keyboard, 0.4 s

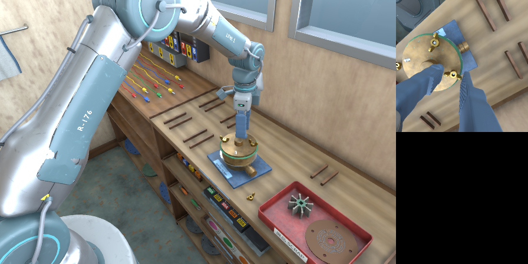R 104 554 685, 0 100 0, 30 0 95, 36. Base. Camera 676, -5 64 77, 100 8 0

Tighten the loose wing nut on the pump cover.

> d20 r8 s16 z41
